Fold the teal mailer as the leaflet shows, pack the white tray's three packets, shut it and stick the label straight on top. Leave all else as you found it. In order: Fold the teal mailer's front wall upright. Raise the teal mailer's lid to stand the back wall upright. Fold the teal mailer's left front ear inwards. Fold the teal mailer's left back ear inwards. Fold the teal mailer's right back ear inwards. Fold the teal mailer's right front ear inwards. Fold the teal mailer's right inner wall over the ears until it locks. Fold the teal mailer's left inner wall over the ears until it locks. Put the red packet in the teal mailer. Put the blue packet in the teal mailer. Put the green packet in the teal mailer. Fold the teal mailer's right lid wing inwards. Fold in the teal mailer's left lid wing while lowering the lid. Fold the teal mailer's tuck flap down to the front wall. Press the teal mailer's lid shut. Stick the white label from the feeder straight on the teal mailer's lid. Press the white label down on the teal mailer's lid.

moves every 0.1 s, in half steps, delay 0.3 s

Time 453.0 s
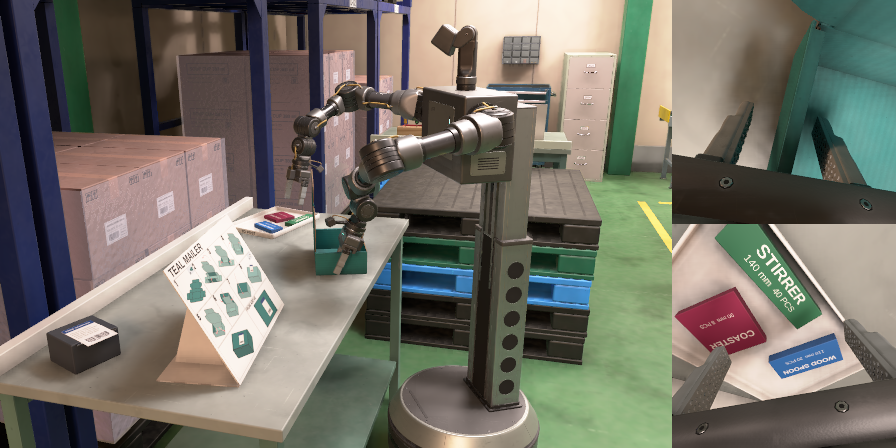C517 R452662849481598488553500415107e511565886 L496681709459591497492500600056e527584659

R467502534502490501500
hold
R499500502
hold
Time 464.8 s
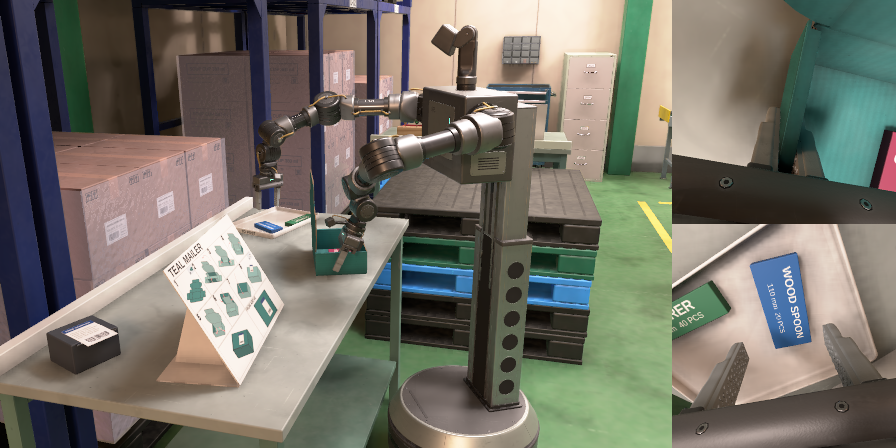C517 R432663828494600506425500434071e490570841 L495681709459591497492500600009e527583659

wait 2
R499526497
R500556496498500499500
R500582496
R497584497499502497500
R498574499
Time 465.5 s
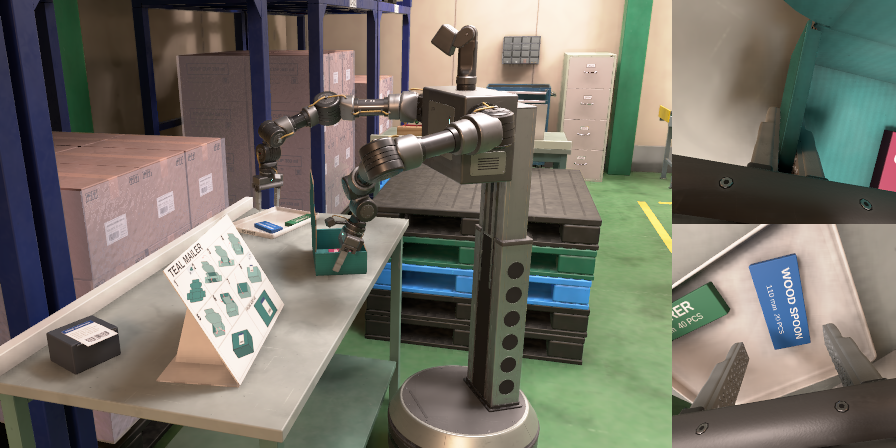C517 R432667828494600506425500434071e490573839 L496681709459591497492500600009e527583659

R501556498
R500532500
hold
hold
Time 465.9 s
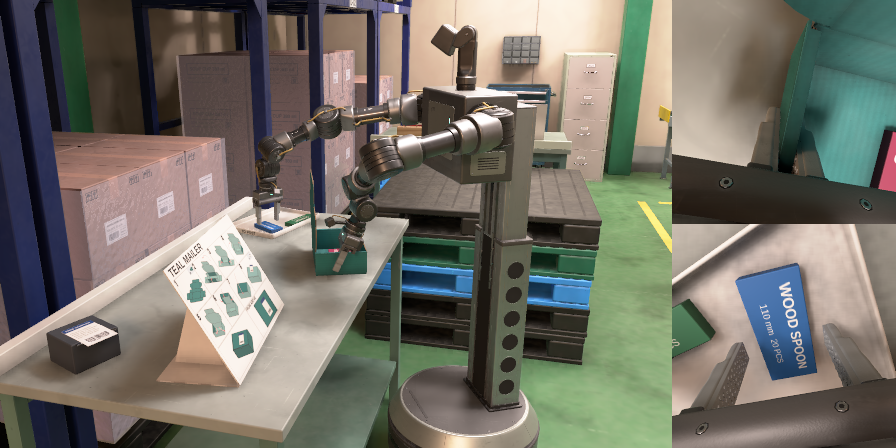C517 R431681827496600506424501435071e491585832 L495681709459591497492500600009e527583659

R502498501499500502497
R502500501499500502497
R500500500500500500497
hold
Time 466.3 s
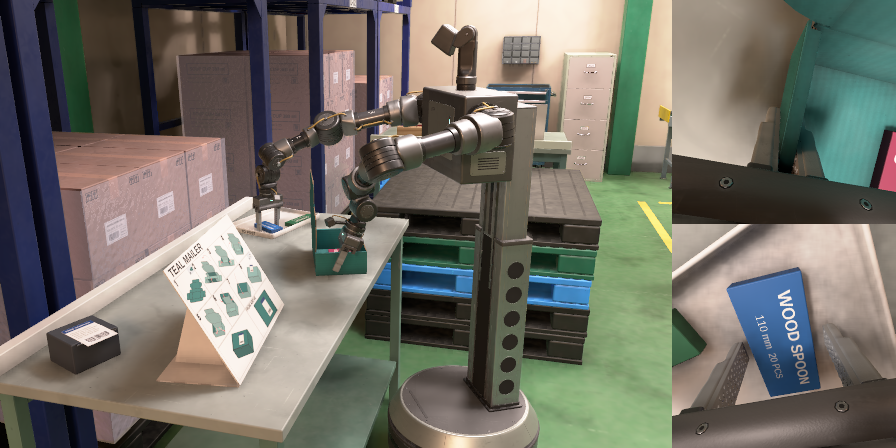C517 R431683827495600506424500434069e491587831 L495681709459591497492500600009e527583659

R501498498500500500497
R500498500500500500500
R499498502500500500497
R500500500
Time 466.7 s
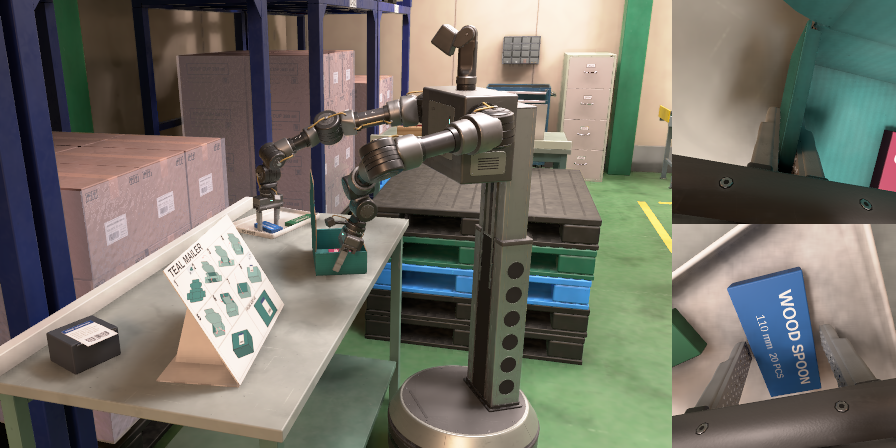C517 R431683827495600506425500434063e491587831 L495681709459591497492500600009e527583659

R502500501500500500497
hold
R500500500500500500497
hold
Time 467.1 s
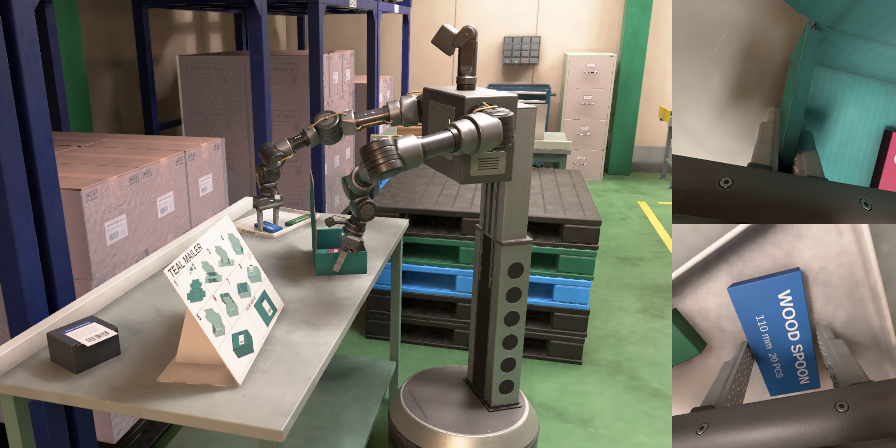C517 R431683827495600505425500434057e491587831 L495681709459591497492500600009e527583659

R500500500500500500497
hold
R500498500500500500497
R500494500500500500497
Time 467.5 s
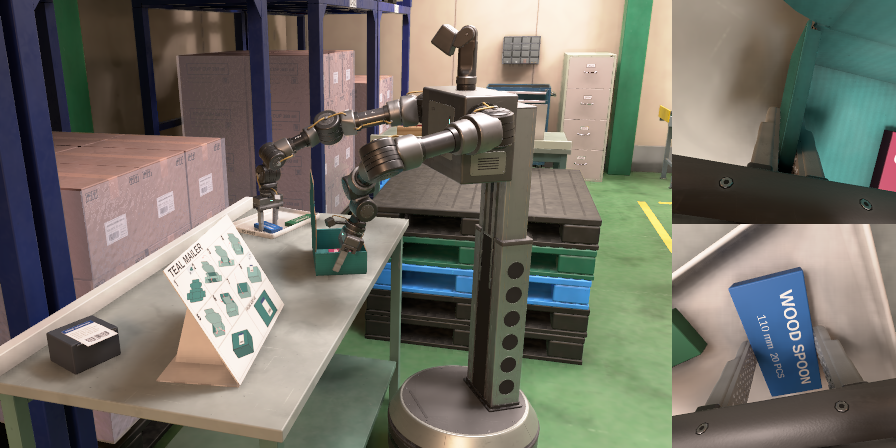C517 R431683827495600505425500434054e491587831 L495681709459591497492500600009e527583659

R500488500500500500497
R500474500500500500497
R501462498500500500497
R500450500500500500497e498452525
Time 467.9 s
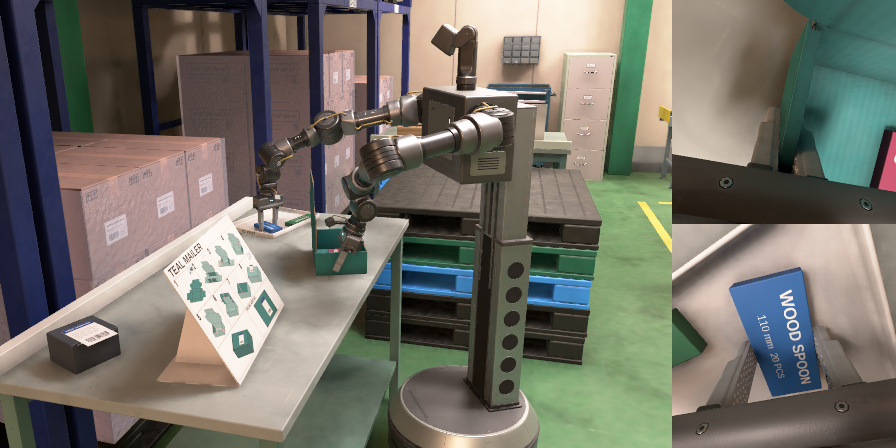C517 R431682827495600506424500434053e491586832 L495681709459591497492500600009e527583659

R502450501500500500497
R500464500500500500497
R502484501500500500497
R500498500500500500497
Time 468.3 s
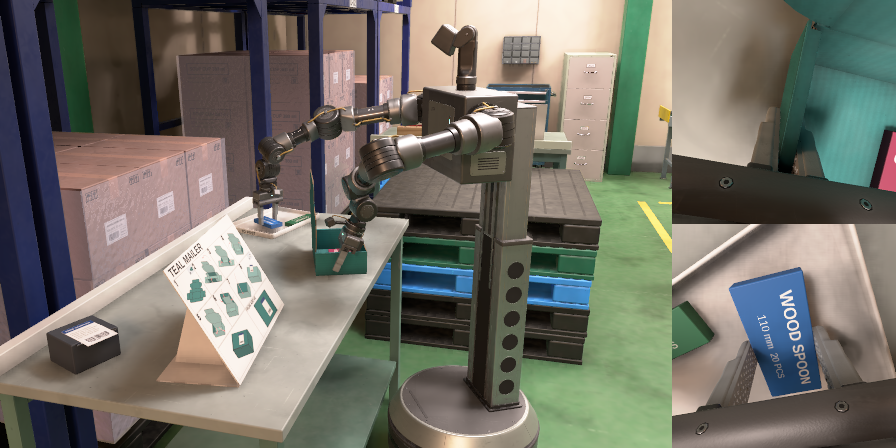C517 R431675827495600506425500434053e490579836 L495681709459591497492500600009e527583659

R500500500500500500497
R500500500500500500497
R500500500500500500497
R505498498500500500497
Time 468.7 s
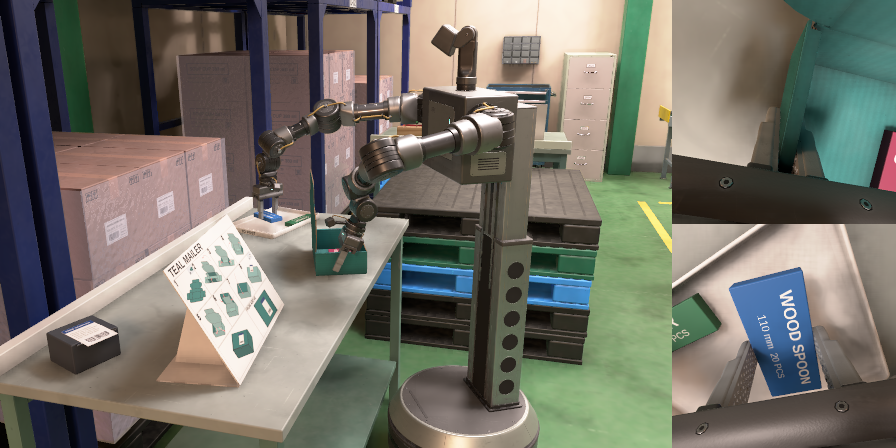C517 R431672827495600506425500434053e490577837 L495681709459591497492500600009e527583659

R523486490500504500497
R548472483500508500497
R576458473498514499497
R596452466498518499497
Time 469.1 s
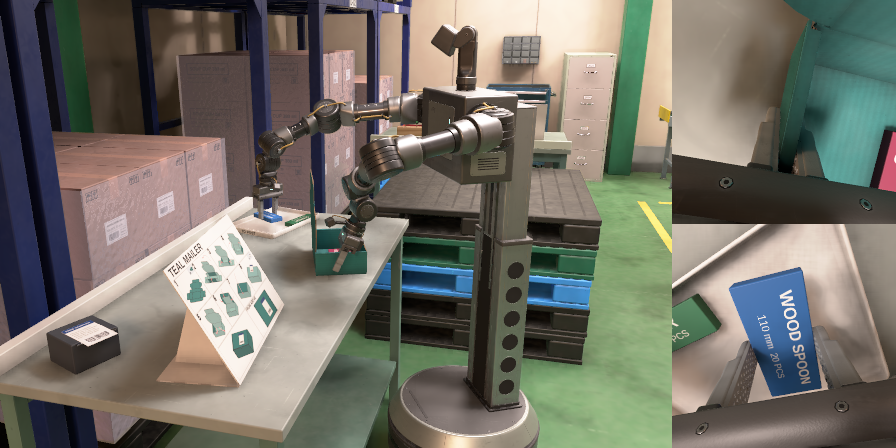C517 R434671826495600506424500435053e490576838 L495681709459591497492500600009e527583659

R609458460500522500497e520462568
R617470457500524500497e517472553
R622482455501526498497
R622488455499528497500
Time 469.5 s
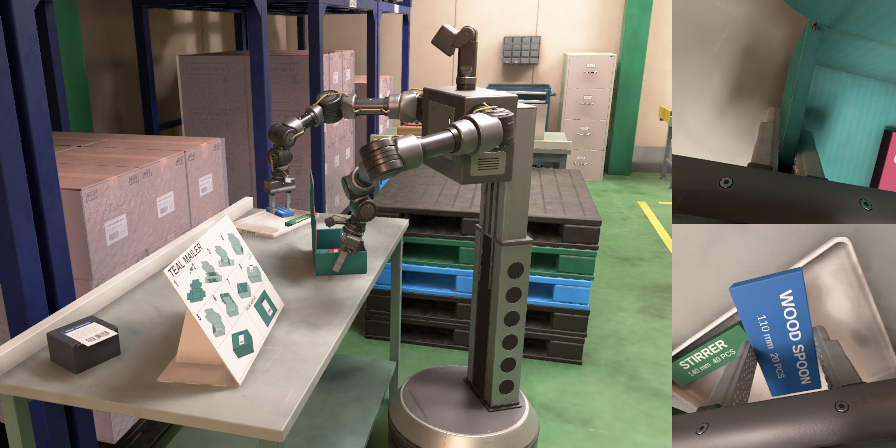C517 R449664821495600506418499443053e493568853 L495681709459591497492500600009e527583659

R621492457499530497500e504486510
R621494457499530497500e499482493
R622494450501528498500e492486477
R617494442501528498500e485478457
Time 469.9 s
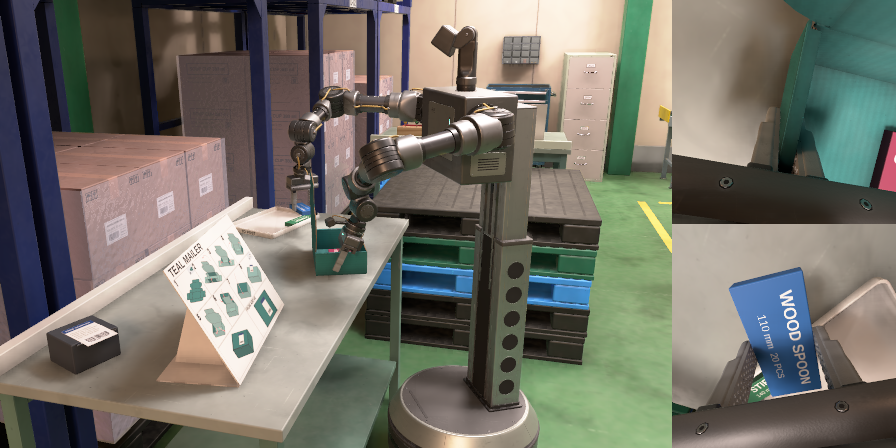C517 R473661812496600506408499461053e495566859 L495681709459591497492500600009e527583659

R600496424501526498500e478486426
R578496404499522497500e475488403
R553500388501518498500e475502382
R528500378501512498500e481502371
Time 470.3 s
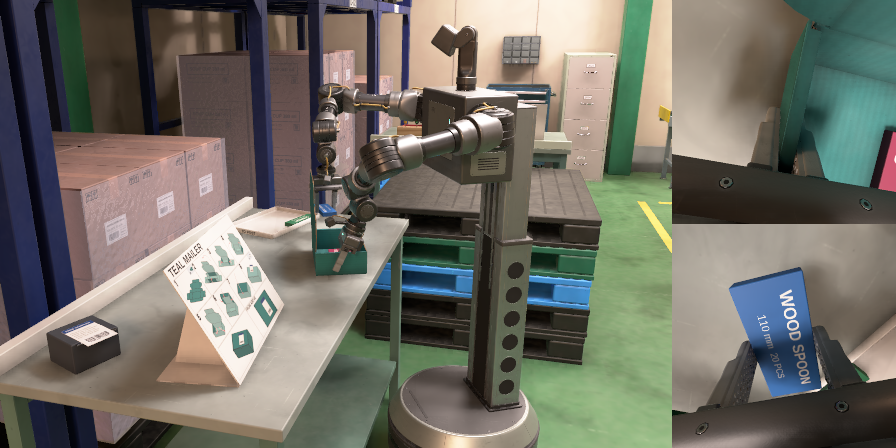C517 R492659803497600507403499475053e493562851 L495680709459591497492500600009e527583659

R514500372501510498500e489492368
R507498371498508499500e500484368
R505498372499508502500e507488371
R504498374499508502500e513498378
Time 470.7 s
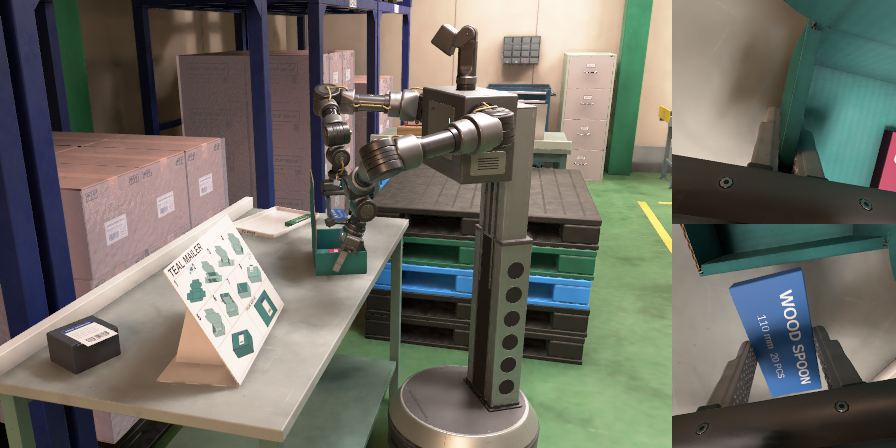C517 R499659778499600507401500485053e489562828 L495681709459591497492500600009e527583659

R507504373500508500500e521510379
R505512381498508499500
R505548409498506499497
R500580446499502502497
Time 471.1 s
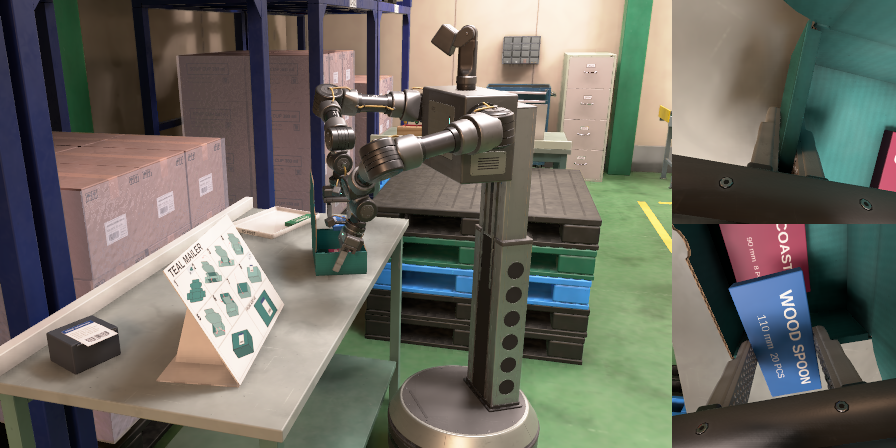C517 R500660755499600508400500490053e492561805 L495681709459591497492500600009e527583659

R499592480499500502500
R497576497
R499552502498500499497
R501536503500500500512
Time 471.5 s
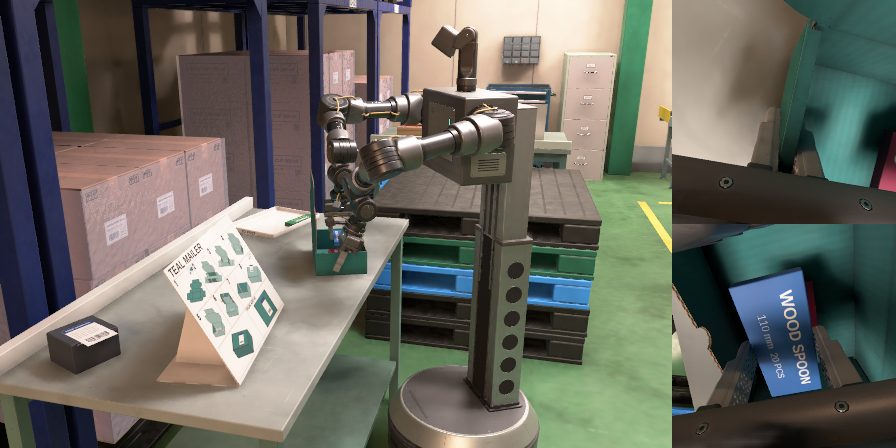C517 R501671744500600508400500492053e495571792 L495681709460591497492500600009e527583659

R500520500
hold
hold
hold
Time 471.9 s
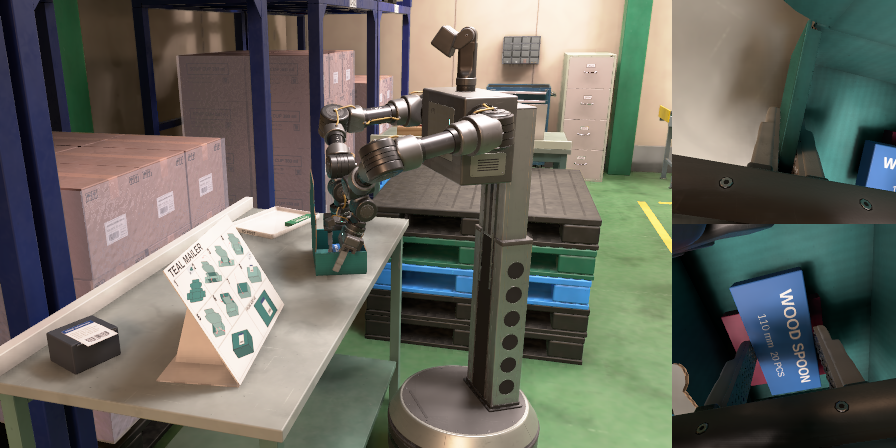C517 R501679745500600507400500492065e496577791 L495681709459591497492500600009e527583659

hold
R499494502
R501472503
R500444504
R500414515
R498402532500502500496e484420543
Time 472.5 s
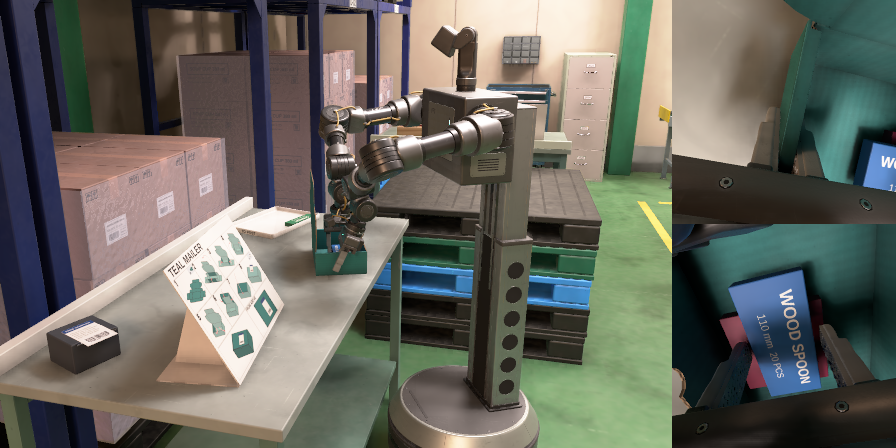C517 R500679745499600507400500492065e496576791 L495681709459591497492500600009e527583659

R499424566498506499500e481430572
R497458598497510501500e476456600
R498488622497512501500
R494494625497510501500
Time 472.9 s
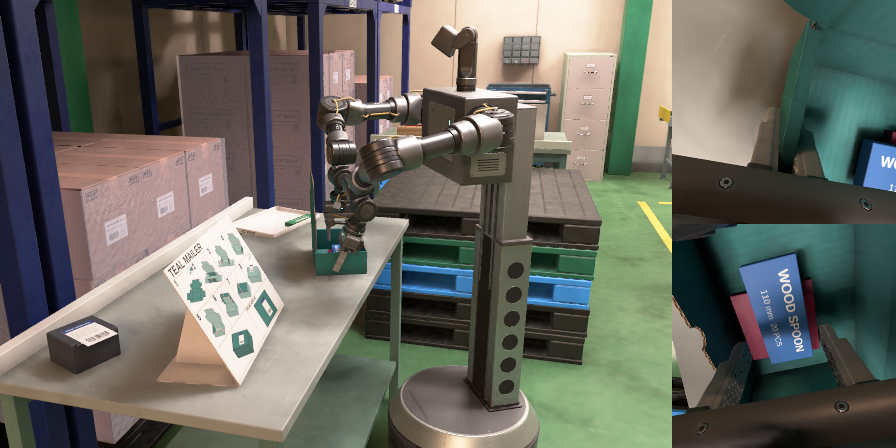C517 R500663748499600507400500493065e493563799 L495681709459591497492500600009e527583659

R496500626498510499500
R497500624498510499500
R495500623496512500500e508494633
R490500624496514500500
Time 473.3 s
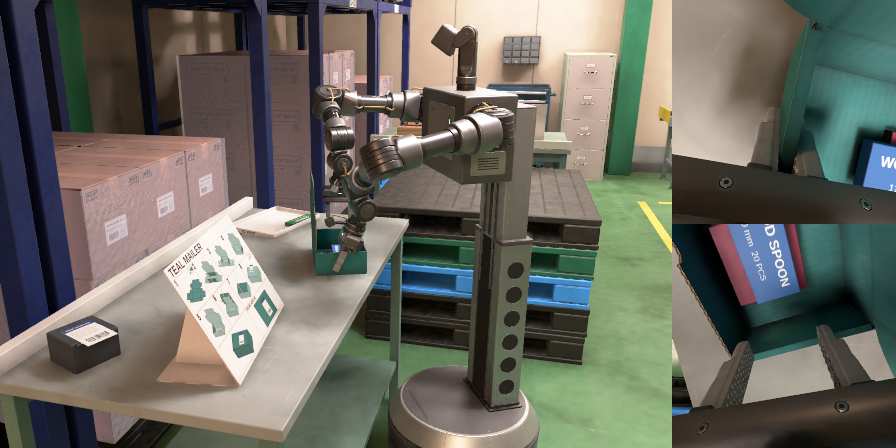C517 R499660773499600504400499501061e490562822 L495681709460591497492500600009e527583659

R480500624496518500500
R469502619496520500500
R452504612495524502500
R440504605492528503500e548504615
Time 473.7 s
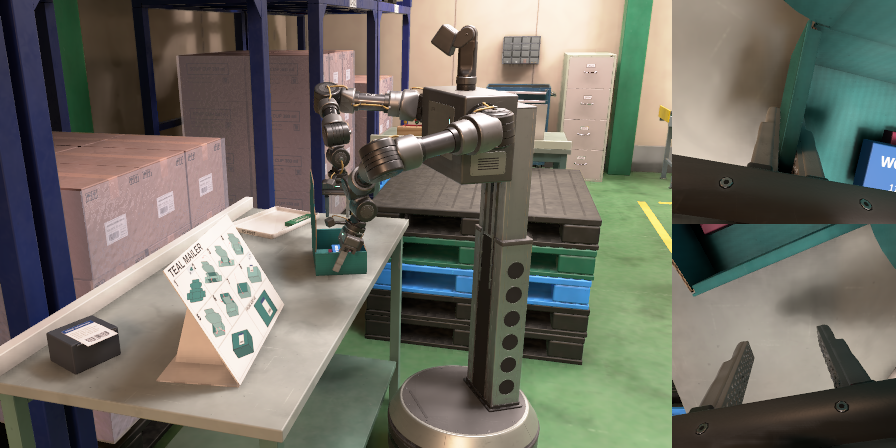C517 R497660796499600502400499510061e492561848 L495681709459591497492500600009e527583659

R430506601492530503500e549500602
R425506599492532503500
R423504598490532503500
R423506598490532503500
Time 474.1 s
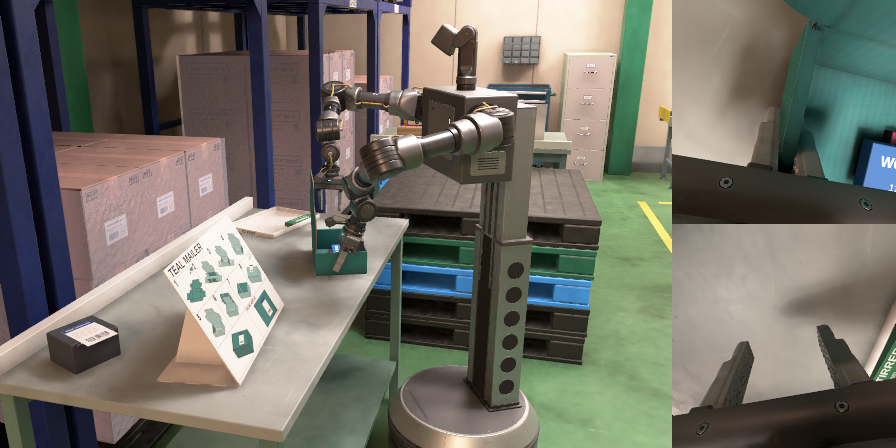C517 R487661816497600497404498527061e501562870 L495681709459591497492500600009e527583659

R422504600490532503500
R425506594492532503500
R434504583494528504500
R447504565494522504500e514506514
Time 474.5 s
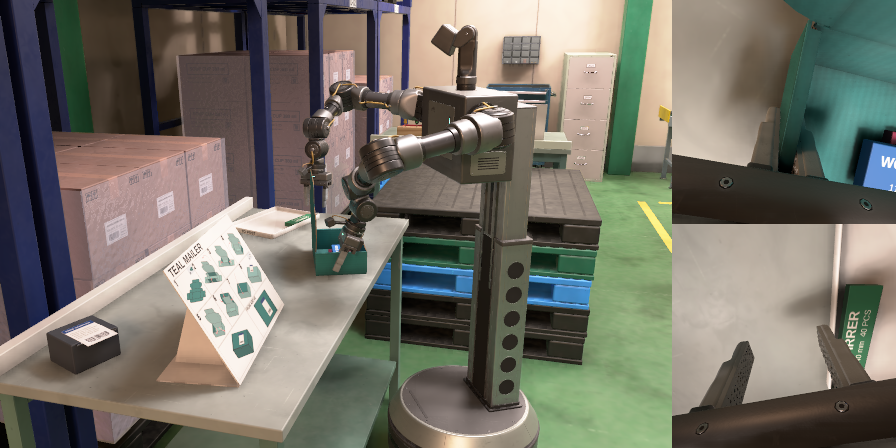C517 R474662832496600492410499544061e509564883 L495681709459591497492500600009e527583659

R468500537497514503500e507496509
R487500516e504498506
hold
hold
